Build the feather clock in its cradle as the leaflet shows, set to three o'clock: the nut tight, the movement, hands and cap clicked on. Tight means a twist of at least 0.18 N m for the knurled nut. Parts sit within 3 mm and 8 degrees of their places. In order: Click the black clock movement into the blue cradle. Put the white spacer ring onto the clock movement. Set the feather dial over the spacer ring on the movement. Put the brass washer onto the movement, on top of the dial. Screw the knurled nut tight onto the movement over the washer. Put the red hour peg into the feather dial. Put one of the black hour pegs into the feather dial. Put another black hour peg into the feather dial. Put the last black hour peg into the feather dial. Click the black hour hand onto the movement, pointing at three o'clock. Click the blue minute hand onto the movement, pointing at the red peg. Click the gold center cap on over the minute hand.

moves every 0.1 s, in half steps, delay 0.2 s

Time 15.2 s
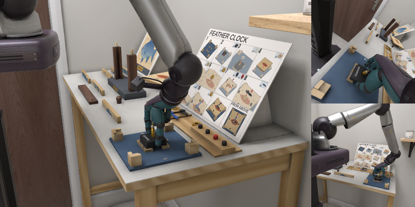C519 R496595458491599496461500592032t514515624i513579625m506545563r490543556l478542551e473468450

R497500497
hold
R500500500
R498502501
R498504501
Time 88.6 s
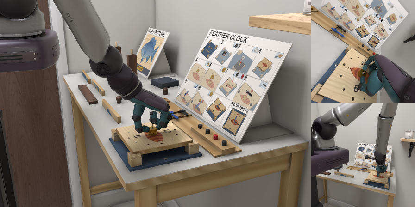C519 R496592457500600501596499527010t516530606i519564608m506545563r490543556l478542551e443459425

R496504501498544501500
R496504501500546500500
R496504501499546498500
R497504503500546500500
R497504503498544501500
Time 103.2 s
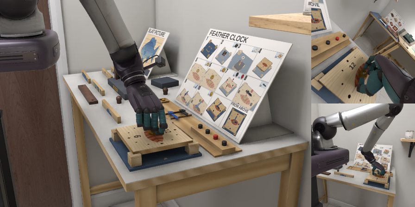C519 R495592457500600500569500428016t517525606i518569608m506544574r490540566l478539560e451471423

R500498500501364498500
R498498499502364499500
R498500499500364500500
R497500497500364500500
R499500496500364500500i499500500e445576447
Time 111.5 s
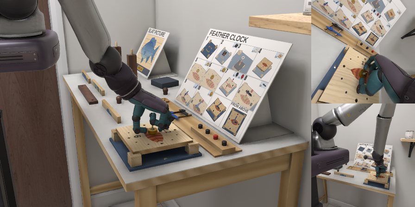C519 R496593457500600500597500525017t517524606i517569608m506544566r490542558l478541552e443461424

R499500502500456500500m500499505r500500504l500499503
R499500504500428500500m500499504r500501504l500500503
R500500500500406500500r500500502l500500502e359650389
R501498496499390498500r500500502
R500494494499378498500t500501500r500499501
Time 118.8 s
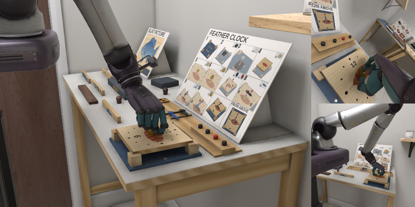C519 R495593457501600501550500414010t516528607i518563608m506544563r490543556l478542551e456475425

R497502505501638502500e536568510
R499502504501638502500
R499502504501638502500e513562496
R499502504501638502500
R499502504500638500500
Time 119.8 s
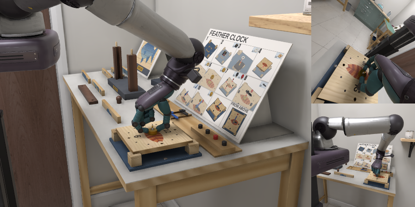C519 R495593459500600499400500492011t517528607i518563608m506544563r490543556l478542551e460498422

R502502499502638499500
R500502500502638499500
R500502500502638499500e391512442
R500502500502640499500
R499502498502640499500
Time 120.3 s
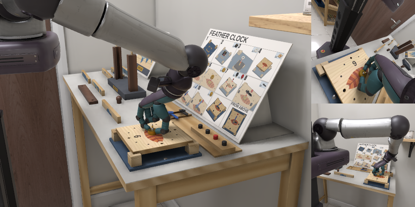C519 R496593458500600500441500581010t516528607i518563608m506544563r490543556l478542551e442501410

R499502498500638500500
R499502498499638498500
R499502498499638498500
R498502499501636498500
R498504501501630498500t505514493i502488495
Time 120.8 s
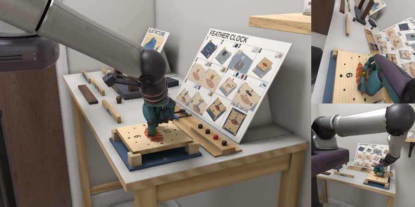C519 R496593458499600499538501593010t516528607i518563608m506544563r490543556l478542551e421494404

R497502503501622498500
R498502501499602498500e638354607
R498500501499578498500
R498500501498548499500
hold
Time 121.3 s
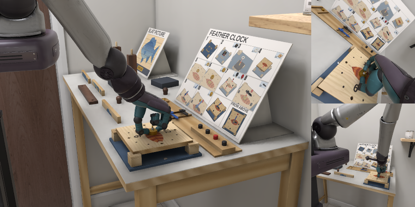C519 R496593457499600501594500534010t516529607i518563608m506544563r490543556l478542551e437464418

R498500501498508499500
hold
hold
hold
Rt502508496i501493497
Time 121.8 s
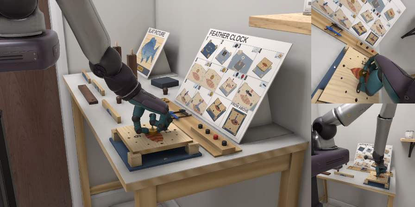C519 R496593457500600501597500524010t517529607i518564608m506544563r490543556l478542551e441462422

Rt500501500i500499500
Rt500498500i500502500
Rt500495500i500504500
R501500502t500495501
Rt500497500
Rt500500499i500502500m500499504r500500503l500499503
Rt500501499m500500506r500499504
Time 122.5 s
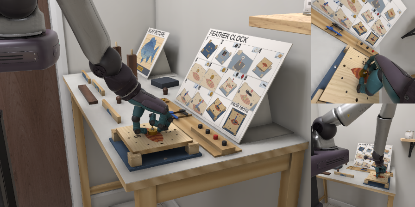C519 R495593457500600500597500525017t517524607i518568608m506544563r490543556l478542551e442462422

R500500500500492500500m500500506r500497505l501498506
R501500502500476500500m500500506r500498505l500499503
R499500504500450500500m500499505r500500504l500500503
R499500504500422500500m500500504r500501503l500500502
R498498501499400498500r500500502e358656394
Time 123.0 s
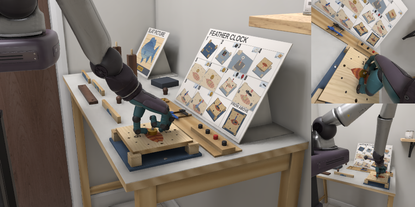C519 R496593458500600500593500537017t517525606i517569608m506543572r490540563l478540557e438465419

R500496494499386498500
R502494493499376498500r500499501l500500501
R502496499502370499500
R499498504502368499500r500500501
R498498507502366499500l501499501
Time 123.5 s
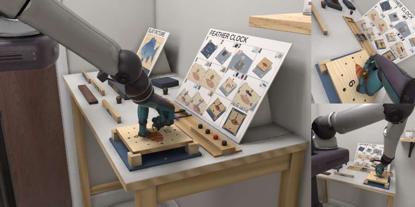C519 R496593458500600499545501589017t517525606i518569608m506544574r490540565l478540559e420496403

R498498507502366499500
R497498505501366502500
R495498506501366502500
R495498506499368502500
R495498506498368501500
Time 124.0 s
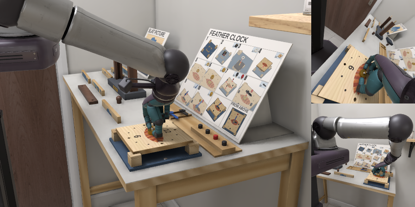C519 R496593458501600500451500587017t517525606i518569608m506544574r490540566l479539560e440503409

R495498504498368501500
R495498504498366501500
R494498502499366502500
R496498501498366501500
R496498501498368501500
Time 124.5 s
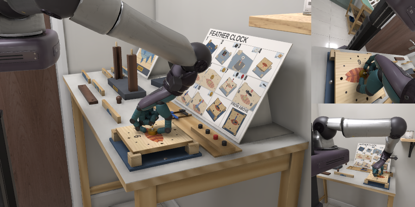C519 R495593458501600501400501498017t517525606i518569608m506544574r490540566l479539560e458499421

R496496501498368501500e528460531
R498498499498368501500
R498498499498368501500
R499498498500368500500
R498498499500374500500e489448505
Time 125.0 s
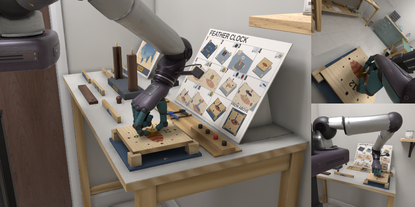C519 R495593458500600500438500422017t517525606i518569608m506544574r490540566l479539560e464490427

R496498499500398500500
R496498499500426500500
R498498501500458500500
hold
hold
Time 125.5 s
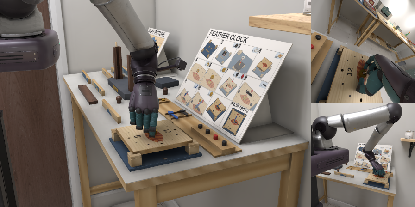C519 R494593457499600500511500401017t517525606i518569608m506544574r490540566l479539560e462481427

Rt500505500i500495500
hold
Ri500495500
Rt500498500i501495500
Ri500499499
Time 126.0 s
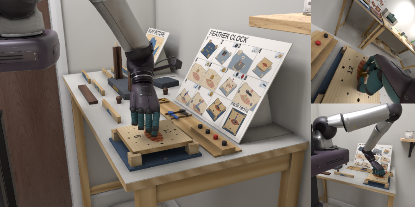C519 R495593458499600500516500401012t517528607i517565608m506544574r490540566l479539560e461480428

Rt500504498i501494497m500500499r500500498l500500498
Rt501510496i502490494m500500497r500500497l500500497
Rt501513495i502488494l501500497
R496498501499504498500m500500497r500500497l501501497
R498498501499520498500t501513495i502486494m500500497r500500497e504514499
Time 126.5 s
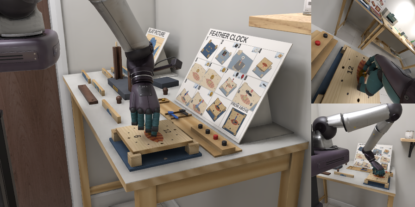C519 R495593457499600500515500401010t517528606i518563607m507544572r490540563l479539557e461480427

R496500501500542500500m500500497l500500498
R496500501500574500500i503486493m500500497r500500497l500500498
R497500503500602500500m500500497l500500498e518548503
R497502503500620500500
R499502504500626500500t502513494m500500497r500501498l500501498
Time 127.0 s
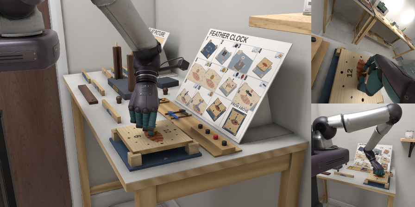C519 R495593458500600500479500402010t517529607i519563608m507544567r490540559l479540554e463485428

R499502504501628502500e499552488
R499502504501628502500
R499502504500628500500m500501498r499501499l500501499e477548471
R501502502500628500500
R501502502500628500500
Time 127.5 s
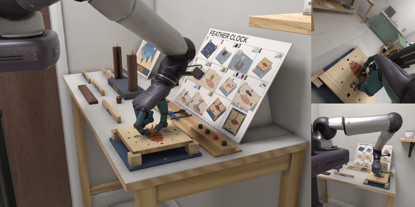C519 R495593458500600500409500459010t517529607i519563608m507544564r490541557l479541552e463495425

R501502502500628500500r500501499
R501502502500630500500e433530449
R500502500502630499500
R500502500502630499500
R500502500502622499500
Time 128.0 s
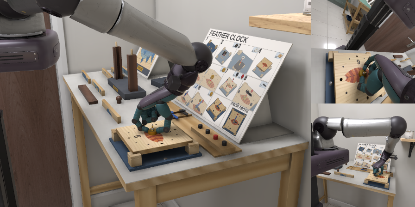C519 R495593459500600500413500550010t517529607i519563608m507545563r490542556l478541551e451501415

R500502500500602500500
R500502500500574500500
R498502501500544500500
Rt504513494r500501499
hold
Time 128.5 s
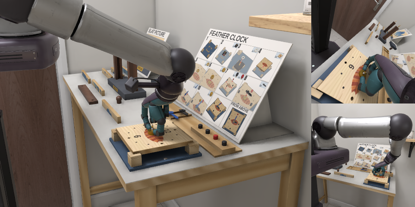C519 R496593458500600500464500593010t515529607i519563608m507545563r490542556l478541551e436502408

hold
R499502502500506500500
R498502501500532500500
R500502500500556500500
R498502501499552498500t505513494
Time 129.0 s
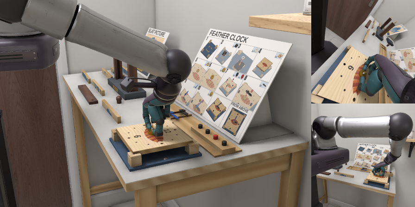C519 R496593458500600500471500596010t516529607i519563608m507545563r490543556l478541551e434501407

hold
R498502501500512500500
R498500501500504500500
hold
hold
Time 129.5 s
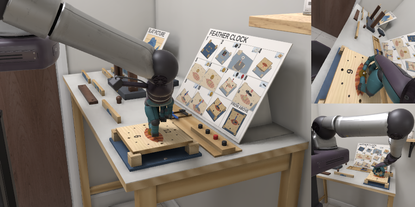C519 R496593458500600500494500600010t515529607i519563608m507545563r490543556l478541551e428500405

R498502501500518500500
R500502500500534500500t507513493i501487493
R500502500500532500500
hold
hold
hold
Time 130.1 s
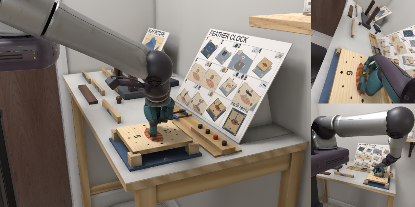C519 R496593458500600501508499600010t516529607i519563608m507545563r490543556l478541551e425499404

R498500501499520498500
R498500501499534498500
R498500501500534500500
hold
hold
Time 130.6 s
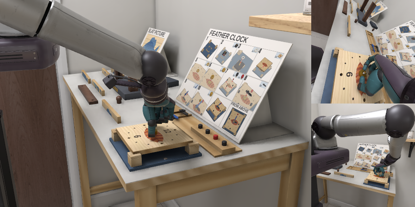C519 R496593458500600500520500598010t517529607i519563608m507545563r490543556l478541551e422497404

hold
hold
R499500502498488499500e504508501
R499498502498476499500
R499496502500478500500
R499494502500488500500
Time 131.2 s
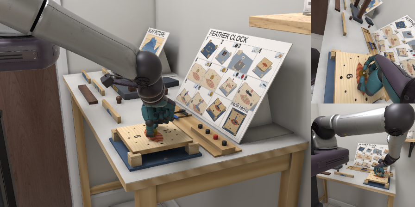C519 R496593458500600500521500598010t517529607i519563608m507545563r490543556l478541551e423498404

hold
hold
R496494501
hold
hold
R499498502
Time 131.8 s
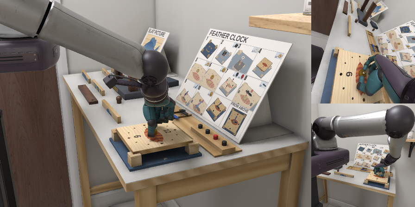C519 R496593458500600500513500599010t519529607i519563609m507545563r490543556l478541551e423499404

R499500502t503510496i501490495
R498502501t501503499i500496499
Rt500499500i500501500
Rt500496500i500503500
Rt500494501i500505499
Rt499494500i499506499m500499505r500498504l500500503
Rt499498499m500499506l500499503
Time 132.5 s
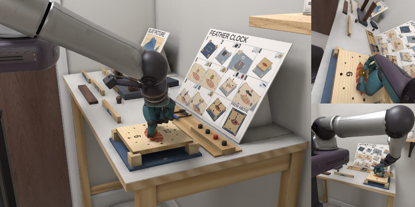C519 R496593458500600500513500599015t519525607i519566608m507545563r490543556l478541551e424499404

Rt499501499i499501500m500500506r500498507l501498506
R499498502t499502500m500500506l500499503
Rt499501500m500500505r500500504l500500503
Rm500499504r500500502l500500502
Rr500500502
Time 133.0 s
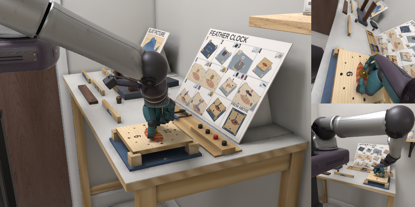C519 R496593458500600500514500599018t517524607i517570608m507544572r490541563l478540557e424499404

Rr500500502
Rl500500501
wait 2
Rl501499501
R496498501t500505500i500495500
hold
Ri500495500
Ri501495500
Rt500499499i500497499
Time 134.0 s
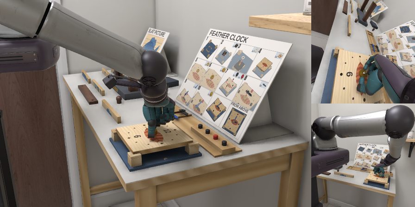C519 R496593458500600500514500599011t517528607i517565608m507543574r490541566l479539560e423499404

Rt501505497i502493496m500500498r500500498l500501498
Rt501511495i502488493m500500497r500500497l500500497
Rt501513495i502487493m500500497l501500497
R498498501500510500500t502514494i503485492m500500497r500500497l501500497
R498500501500526500500t502514494m500500497r500500497
R498500501500542500500m500500497l500500498
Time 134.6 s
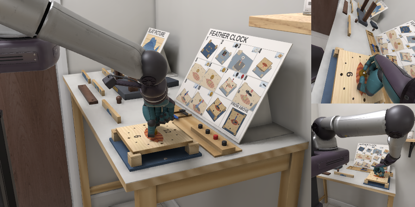C519 R496593458500600500515500599009t517529606i518564608m507543570r490541563l479539556e423499404

R498500501500552500500m500500497r500500497l500500498
R498500501500546500500
R498500501502530499500m500500497r500501497l500501498
hold
R501502502500506500500
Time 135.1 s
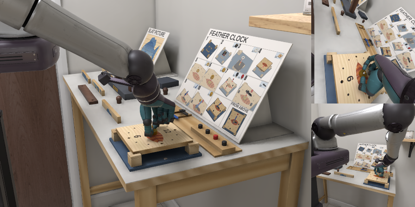C519 R496593458500600500543500590009t514530606i520564609m507543566r491541559l479540553e419494403

Rt507514493i500484491m500501498r499501498l500501499
hold
hold
R500500500500488500500
R498498501500478500500
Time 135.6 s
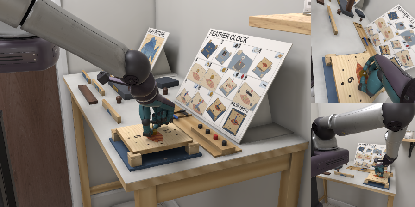C519 R495593458500600500544500590010t514529606i517564608m507544563r490542556l478541552e419493403

R498496501500478500500
R499494502
hold
R497492503
hold
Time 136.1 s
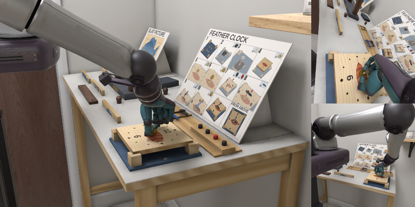C519 R496593458500600500534500594010t516529607i517564609m507544563r490542556l478541551e420495403

hold
R498498501
R498500501t503511495i502488493r500501499
R498502501t501504498i501496498r500501500
Rt500499500i500501500r500499500
Rt500496500i500503500r500499500
Rt499494502i499505500
Rt500494500i499506499m500499505r500500503l500499502
Rt500498499i499504499m500500506r500499504l500498505
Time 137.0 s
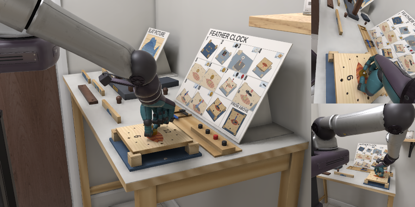C519 R496593458500600500534500594013t516527607i517566609m507544563r490541556l478541551e420496403

Ri500501499m500500506r500499507l500499504
Rm500500506
Rm500500505r500500504l501500502
Rr500500502
Rt501501500r500500502
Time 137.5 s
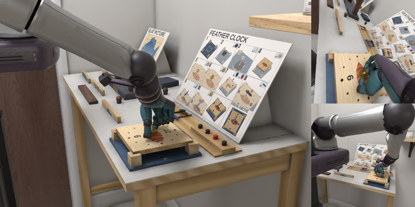C519 R496593458500600500534500594018t516524606i517570608m507544571r490540563l478540556e420496403

Rl500500502
Rm500500501
hold
R499494502
R499484502
R499470502
R498458501
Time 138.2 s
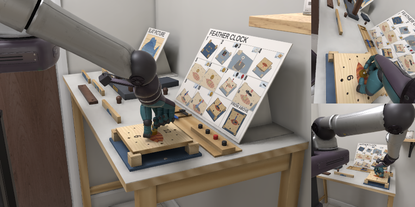C519 R496593458500600500534500594017t517524606i517570608m507544574r490540566l478539559e420495403

R507448502498506494500t500501500i500498500
R522440504497516484500t500506499i501494498m500500498r500500499l501500499
R547446505495526476500t500502499i500498499m499500500r500500501l501500501
R573460506497532474500t500507498i501494498m500500498r500500498l500500499
R596480507500536477500t500499500i500499500m500500501r500500501l500500501
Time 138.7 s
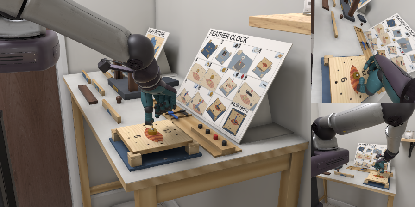C519 R499582458507600498541499591012t517528605i518566606m506544573r490540566l479539559e417487404

R613498509501538483500t500504499i501494498m500500498r500500498l500500499
R624510510504540493500t500499501i500499501m500500501r500500501l500500501
R628520508507540504500t501505499i501495499m500500498r500500498l500500499
R615528508508536512500t500498501i499504502m500500502r500500501l500500501
R595536505508532519500t500497501
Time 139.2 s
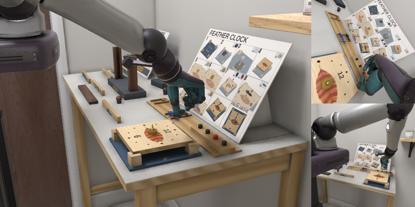C519 R523581459515599496564493576007t517531605i518562606m506544573r490540565l478539559e432484409

R570538504508526519500
R545540504505522517500
R525534501503516512500
R511526501502510506500
R504516501501506502500
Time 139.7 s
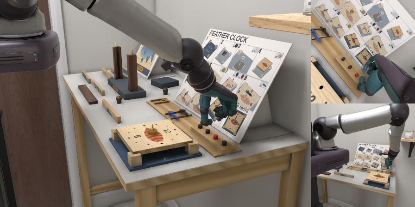C519 R538590460501600500578499562012t517528606i517566608m506544574r490540566l478539559e450487416

hold
hold
R497500503
hold
hold
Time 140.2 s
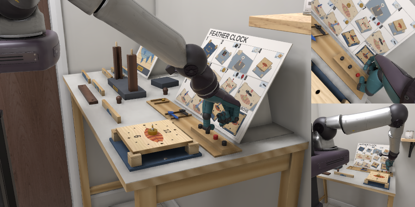C519 R539592460500600500580500560012t517528606i517566608m506544574r490540566l478539559e451488417

R498498501
hold
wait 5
R497516503
R497532503
R497538503
